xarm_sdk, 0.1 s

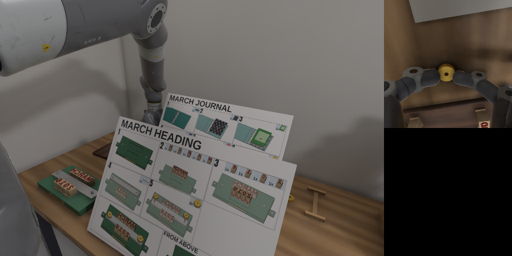R 635 354 813, -1 0 -100, -100 -3 1, 17, tips 0 -23 158, 30 104 172, 0 17 160, -30 104 172. Base. Camera 159 -292 1265, 67 62 -42, 69 -73 2
arm.set_servo_cartesian([634.7, 354.2, 813.3, 179.6, -0.1, -88.5])
arm.set_gripper_position(95)
arm.move_thumb(0.0, -23.3, 158.5)
arm.move_index(30.3, 104.2, 171.8)
arm.move_middle(0.0, 17.0, 160.2)
arm.move_ring(-30.3, 104.2, 171.7)
base.move(0.0, 0.0, 0.0)

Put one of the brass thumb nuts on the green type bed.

arm.set_servo_cartesian([638.8, 355.1, 822.7, 179.9, -0.1, -88.6])
arm.set_gripper_position(14)
arm.move_thumb(0.0, -17.0, 155.2)
arm.move_index(30.3, 98.2, 175.2)
arm.move_middle(0.0, 7.5, 155.6)
arm.move_ring(-30.3, 97.7, 175.1)
